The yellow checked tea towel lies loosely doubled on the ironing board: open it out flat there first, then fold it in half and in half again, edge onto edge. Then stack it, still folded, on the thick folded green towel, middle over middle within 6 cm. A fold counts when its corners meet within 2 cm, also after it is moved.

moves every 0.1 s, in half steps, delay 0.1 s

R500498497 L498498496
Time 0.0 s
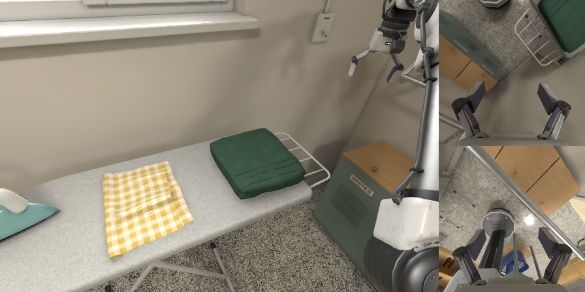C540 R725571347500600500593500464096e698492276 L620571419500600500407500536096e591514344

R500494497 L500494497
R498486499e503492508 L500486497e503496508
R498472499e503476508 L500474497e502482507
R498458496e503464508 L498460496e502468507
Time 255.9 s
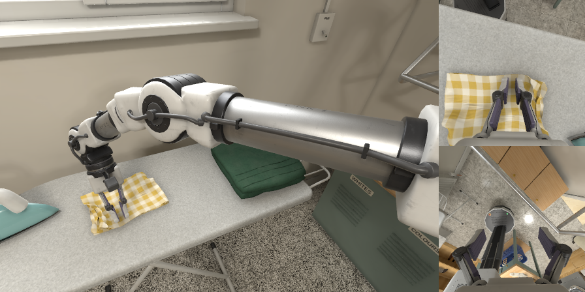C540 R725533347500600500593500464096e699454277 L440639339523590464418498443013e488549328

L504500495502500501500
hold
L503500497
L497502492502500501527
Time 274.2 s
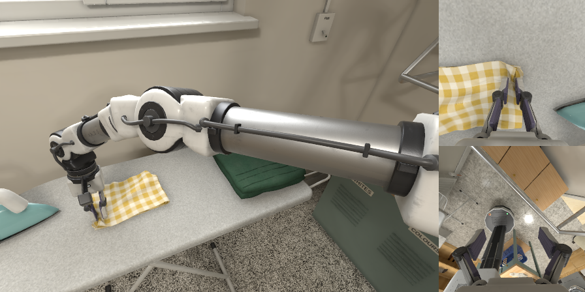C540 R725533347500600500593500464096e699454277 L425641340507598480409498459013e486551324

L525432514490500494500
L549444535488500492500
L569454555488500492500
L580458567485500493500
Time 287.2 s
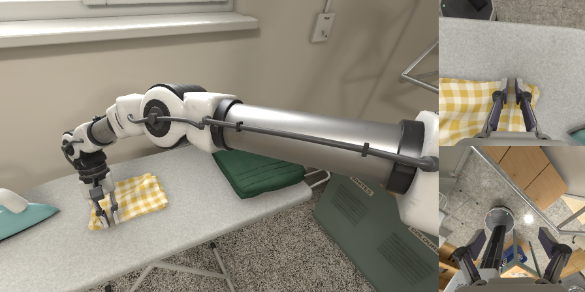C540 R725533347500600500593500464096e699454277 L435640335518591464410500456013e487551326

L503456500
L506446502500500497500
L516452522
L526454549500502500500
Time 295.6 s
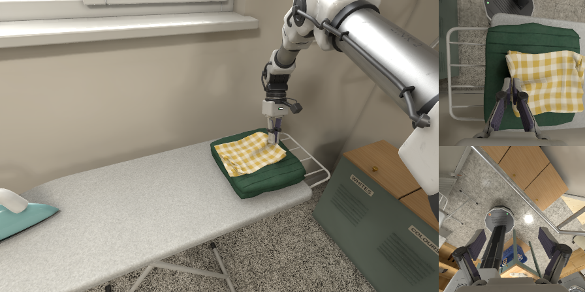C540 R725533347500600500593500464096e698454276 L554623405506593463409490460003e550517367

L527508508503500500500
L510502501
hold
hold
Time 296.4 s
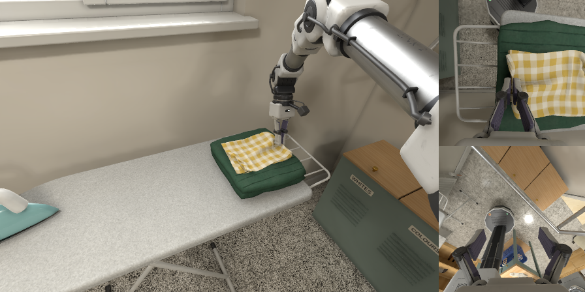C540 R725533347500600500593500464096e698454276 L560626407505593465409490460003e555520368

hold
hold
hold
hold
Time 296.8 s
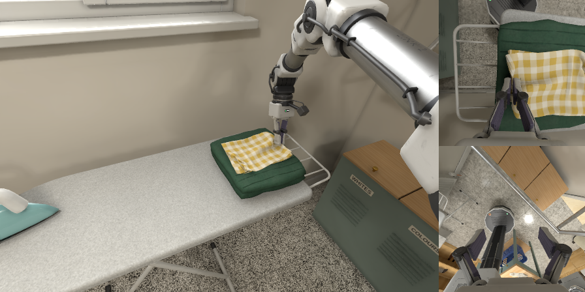C540 R725533347500600500593500464096e698454276 L559626407505593465409490460003e555521368

L501498498500500500524
hold
hold
hold
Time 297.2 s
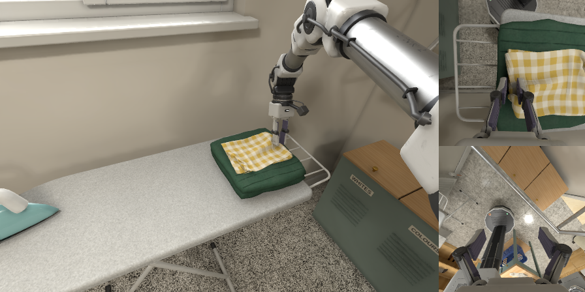C540 R725533347500600500593500464096e698454276 L559626407505593464409490460027e555521369

L501490496
L507460498
L505428497498498496500
L476424479498498493500
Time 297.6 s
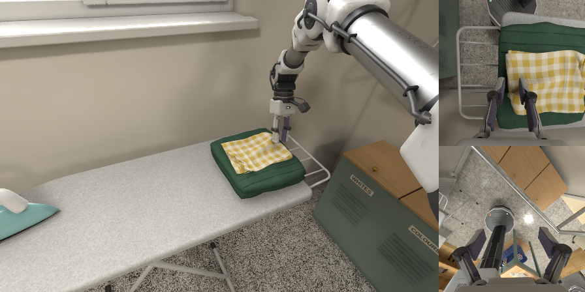C540 R725533347500600500593500464096e698454276 L560621408506593464409490460027e555519368

L438438459498500493500
L413454445497500492500
L402462442497500492500
L401466440498500493500
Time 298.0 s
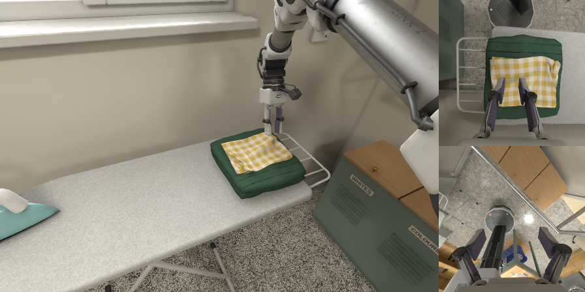C540 R725533347500600500593500464096e698454276 L547609400512592463409495459027e540507362

L402464442497500495500
L404464440497500495500
L410466442495500496500
L442478460497500497500
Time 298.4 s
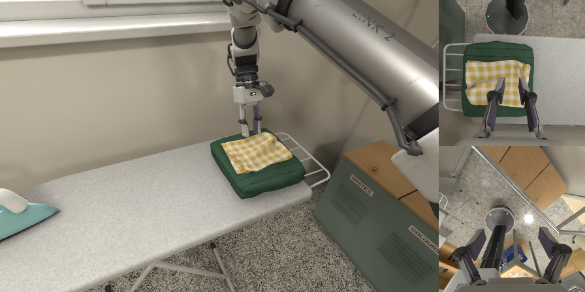C540 R725533347500600500593500464096e699454276 L527603389517591463409500459027e515503349

L476490482
hold
R506502500
hold
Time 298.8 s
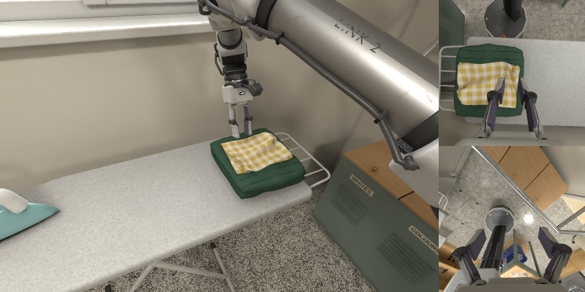C540 R725533347500600500593500464096e699454276 L522601386518591462409500459027e506505342

L507512492505496504486
L519536487513488509500
L530554484521482513500
L536558483525480514500
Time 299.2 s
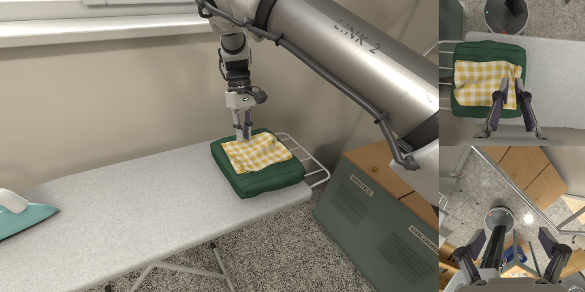C540 R725533347500600500593500464096e699454276 L525606385515593468411499454013e505505342

L537558485525478514500
L537556485525478514500
L530544487519484511500
L516520490512492505500
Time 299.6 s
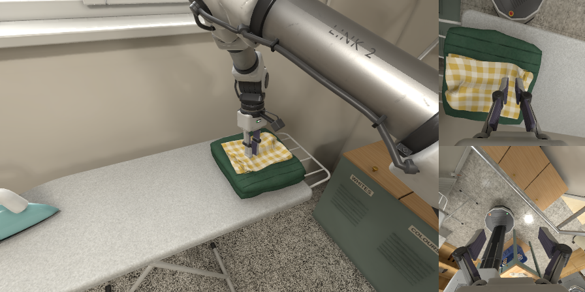C540 R725533347500600500593500464096e699454276 L532619382509599485419499441013e503507341

L504502495
hold
hold
hold
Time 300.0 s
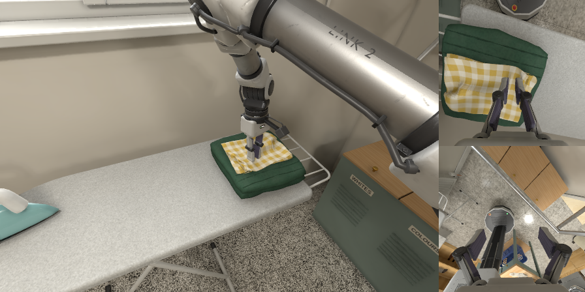C540 R725533347500600500593500464096e699454276 L533620382508599489420500440013e503508341

hold
L515504513502506501510
L528510529502510501500
L526520528502508501500
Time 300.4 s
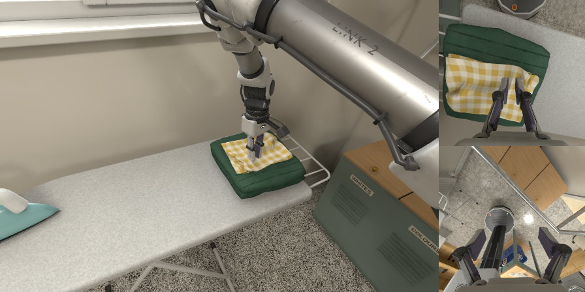C540 R725533347500600500593500464096e699454276 L535621384508599489419500442017e506507343

L517526514
L506528502
L500526497
L498516496
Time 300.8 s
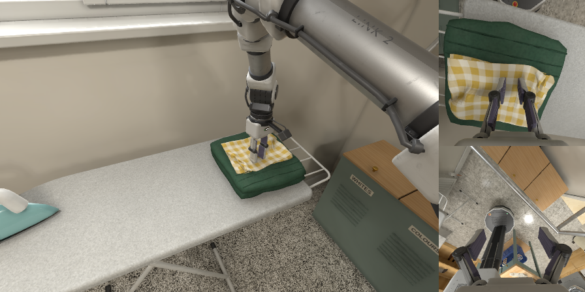C540 R725533347500600500593500464096e699454276 L538627387507599489418499443023e516507351

hold
L501498496
hold
hold
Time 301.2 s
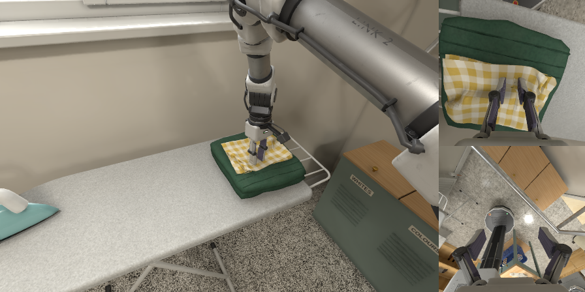C540 R725533347500600500593500464096e699454276 L537628387507599489417500443023e518508352

L492498488500504500500
L485498481500508500500
L488498484
hold
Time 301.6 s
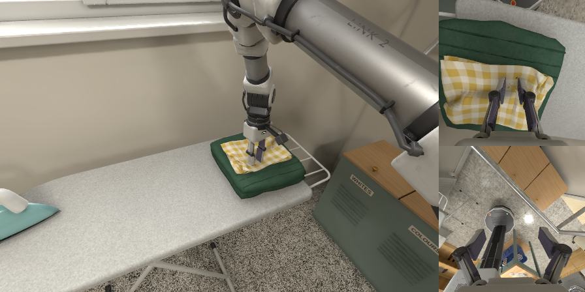C540 R725533347500600500593500464096e699454276 L536628385507599489416500446023e515509351

hold
hold
L500468494496506499504
L492440493490510496500
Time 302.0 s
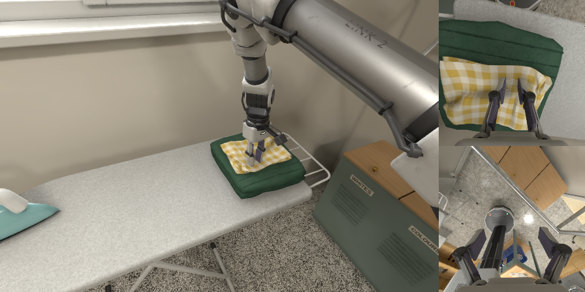C540 R725533347500600500593500464096e699454276 L535628385507599489415500447023e514509350

L468434494487514494500
L443450493487516494500
L422468493485516493500
L410482493486516495500
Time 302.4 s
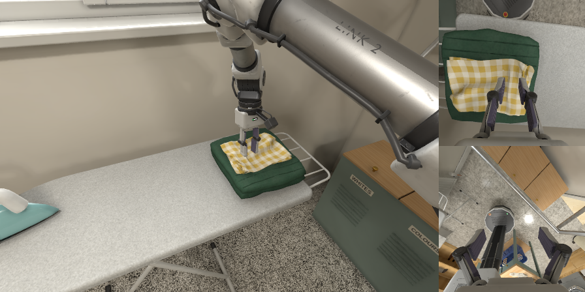C540 R725533347500600500593500464096e699454276 L527617384509597480410499456027e506507343

L405492494486514495500
L406498492486514495500
L404506491484516497500
L407512491486516498500
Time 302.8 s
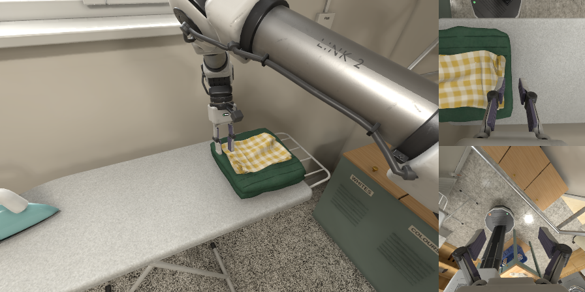C540 R725533347500600500593500464096e699454276 L508616384512594469406500465027e500513339

L409516492487516497500
L413514493488514495500
L444508497493510499500
L479502497
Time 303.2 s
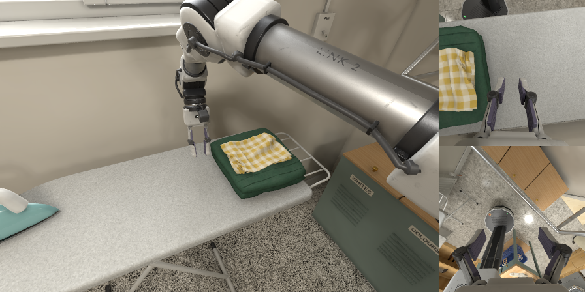C540 R725533347500600500593500464096e699454276 L490619383512591459403501474027e502521344

hold
hold
hold
hold
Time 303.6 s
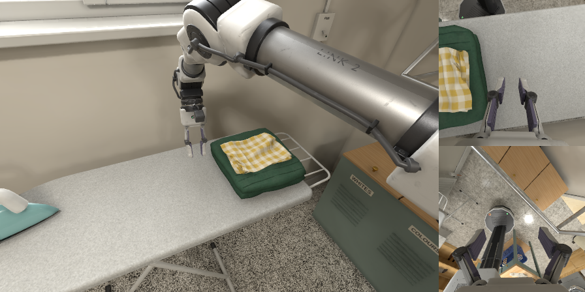C540 R725533347500600500593500464096e699454276 L489620383510591459403500476027e503522345

hold
L500498494
hold
hold
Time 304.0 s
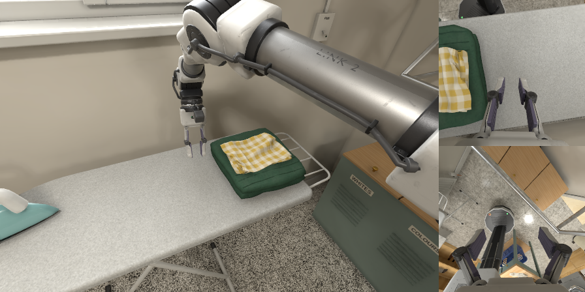C540 R725533347500600500593500464096e699454276 L489620383510591459403500476027e503522345

hold
L527500502507522498540
L553504509512544495540
L567504511515556495540
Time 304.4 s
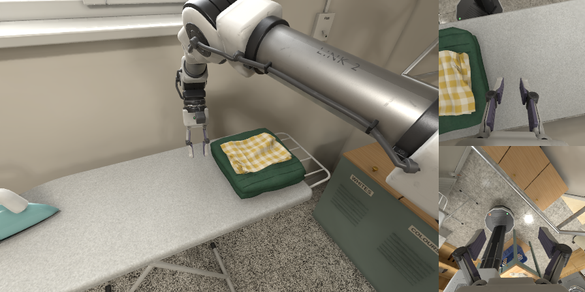C540 R725533347500600500593500464096e699454276 L492621384507592461401501485041e503521345

L569504512517558496540
L569506512518558494500
L566506512517556493500
L566506512517556493500
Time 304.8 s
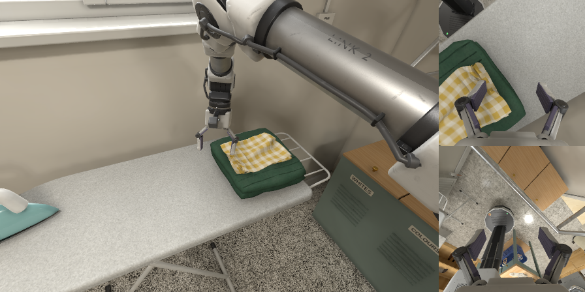C540 R725533347500600500593500464096e699454276 L506622387496596471404504526092e506515346

L566506512517556493500
L566506512517556493500
L563508513515554495500
L549516508512542495500
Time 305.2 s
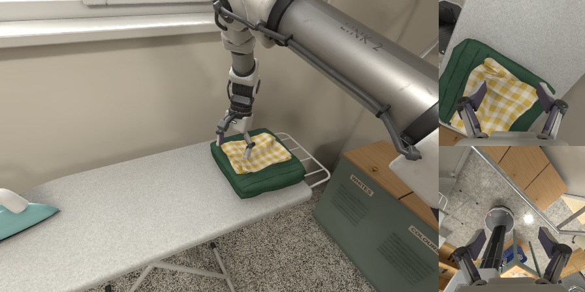C540 R725533347500600500593500464096e699454276 L519624390490598484422502562092e512510349

L531524503508526497500
L513532501504512498500
L504532498
L500520497
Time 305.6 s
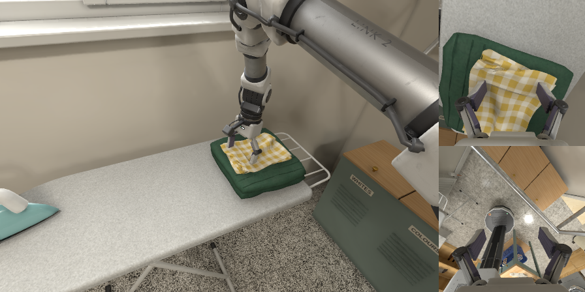C540 R725533347500600500593500464096e699454276 L525630392490599491434500575092e518510353

hold
L501498496
hold
hold
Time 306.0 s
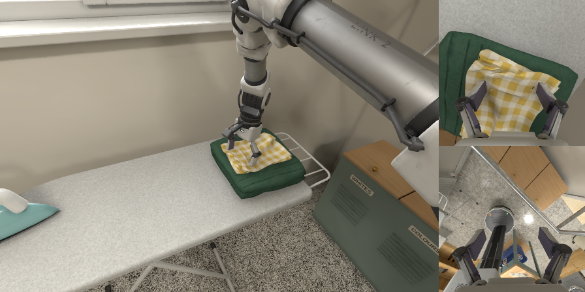C540 R725533347500600500593500464096e699454276 L525632391490599491434500575092e519511355

hold
L498498496500506500500
L497498495500514500500
L495500493500520500500
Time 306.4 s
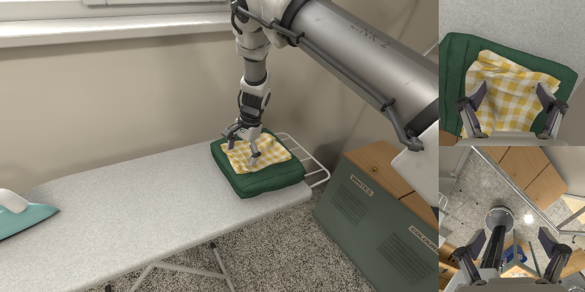C540 R725533347500600500593500464096e699454276 L525632391490599491436500577092e519511354

L497500495500518500500
L498498496500512500500
hold
hold
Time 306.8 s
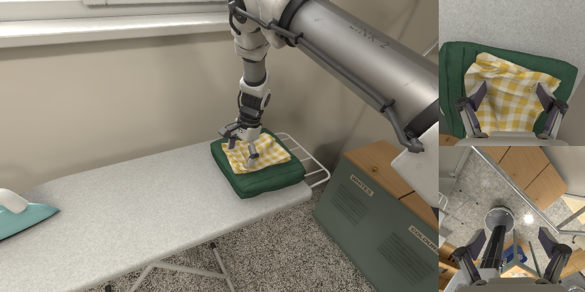C540 R725533347500600500593500464096e699454276 L524632391489599492444500583092e518511354

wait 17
L492498493
L487498491
hold
L495498493
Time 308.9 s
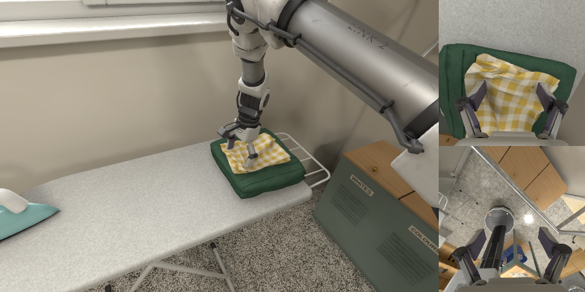C540 R725533347500600500593500464096e699454276 L523632391489599492445500583092e517512353

hold
hold
hold
hold
L500474497500502500504
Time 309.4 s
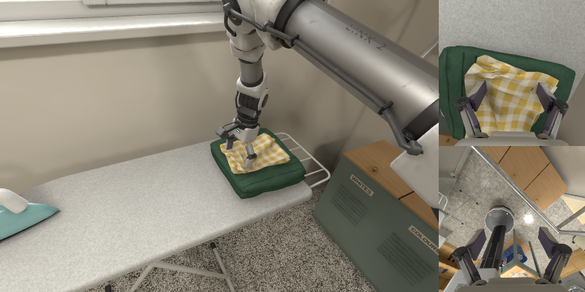C540 R725533347500600500593500464096e699454276 L522632391489599492445500583092e516512353

L497448495499504502500
L484436488497504503500
L470438479497504503500
L451446471497506503500
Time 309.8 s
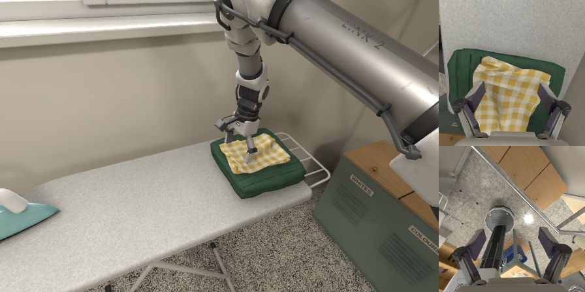C540 R725533347500600500593500464096e699454276 L521624390488599492446500584096e511508348

L437452466496506505500
L429456462496506505500
L434460463496506505500
L459476475
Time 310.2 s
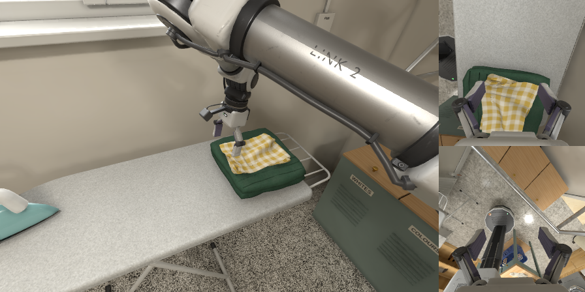C540 R725533347500600500593500464096e699454276 L509614384486599491450501586096e491514330

hold
hold
R506502500
hold
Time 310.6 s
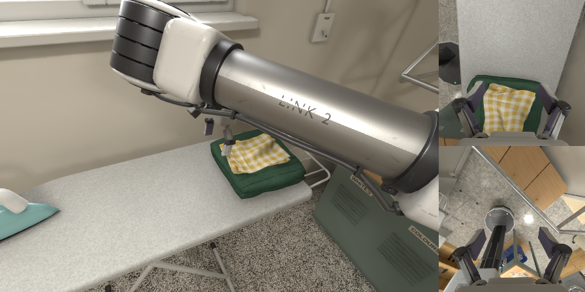C540 R725533347500600500593500464096e699454276 L504611382485598490451501587096e484524322

hold
L498498493
L492494493500498503500
L464478495494496513500
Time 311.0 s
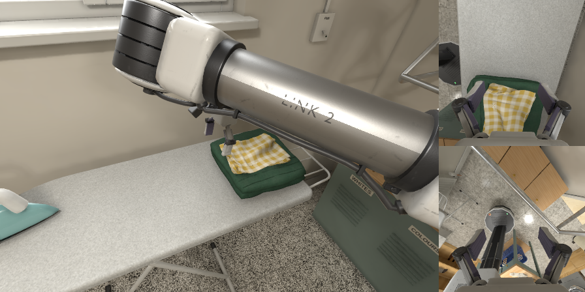C540 R725533347500600500593500464096e699454276 L504612382485598490451501587096e484524322

L429460496487492524500
L408450496482488530500
L410452496484488528500
L440466496490492521500
